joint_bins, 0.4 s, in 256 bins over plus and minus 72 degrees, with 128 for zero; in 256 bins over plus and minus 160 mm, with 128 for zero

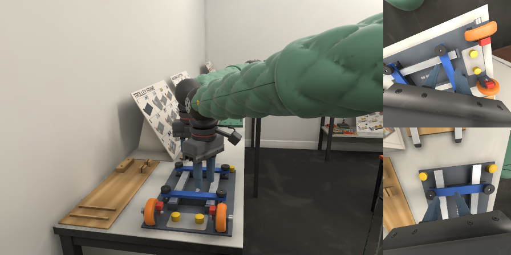R joints 88 19 -91 89 -92 89 -27, 808 75 879, -1 0 -100, -99 -13 1, 37. L joints 107 48 -115 110 96 -74 25, 742 235 879, 0 0 -100, 55 84 0, 36. Torso joints 578. Base. Camera 645 860 1218, 19 -94 -29, -98 -19 -3

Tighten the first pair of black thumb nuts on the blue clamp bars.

129 125 127 119 128 127 46 85 131 131 125 136 127 129 209 83 128 128 128 128
